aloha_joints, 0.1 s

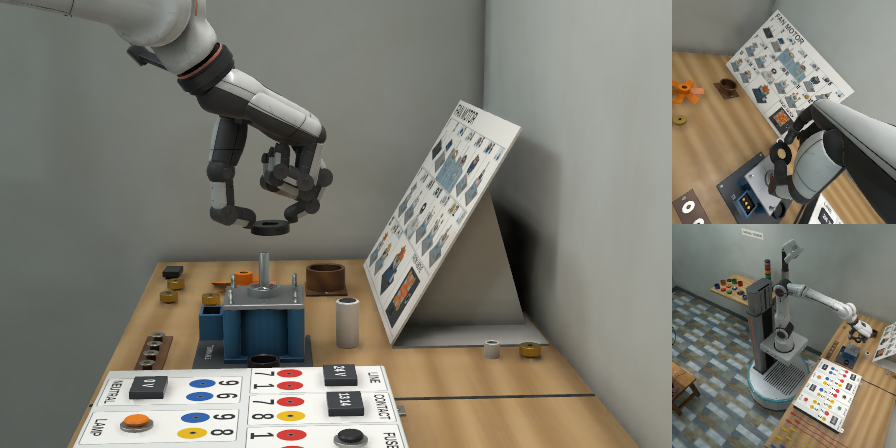R joints -13 -9 110 3 50 -39, 553 176 150, 2 1 -100, 86 50 2, 21, tips 24 38 155, 24 96 156, 9 64 89, -14 61 79, -31 60 72. Torso joints 302. Base. Camera 672 -1046 390, -4 98 -19, 100 4 0
[-0.220, -0.157, 1.919, 0.050, 0.881, -0.681, 0.16, 0.024, 0.038, 0.155, 0.024, 0.096, 0.156, 0.009, 0.064, 0.089, -0.014, 0.061, 0.079, -0.031, 0.060, 0.072, 0.302, 0.000, 0.000, 0.000]

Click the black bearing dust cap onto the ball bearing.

[-0.144, -0.175, 1.935, 0.081, 0.921, -0.786, 0.04, 0.025, 0.049, 0.151, 0.026, 0.085, 0.152, 0.009, 0.064, 0.089, -0.015, 0.062, 0.079, -0.031, 0.060, 0.072, 0.302, 0.000, 0.000, 0.000]
